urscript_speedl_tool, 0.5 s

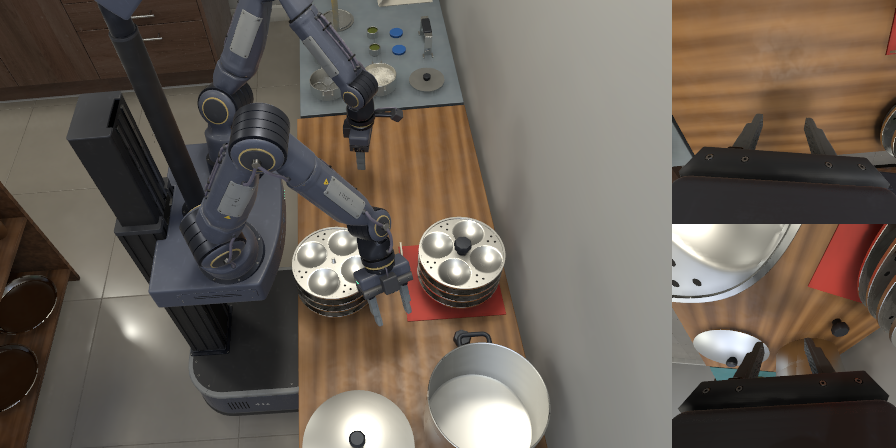R 36 1154 585, 19 87 -46, 91 2 41, 58. L -16 1155 1043, 0 100 0, -16 0 -99, 60. Base. Camera 1276, -6 81 58, 100 7 0

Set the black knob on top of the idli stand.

speedl(in_tool([-0.023, 0.048, 0.035, -0.48, -0.21, -0.74]), a=5) # right
rq_move(121) # right
speedl(in_tool([0.000, -0.001, 0.000, 0.00, 0.00, 0.00]), a=5) # left
rq_move(117) # left
set_base([0.000, 0.000, 0.000])
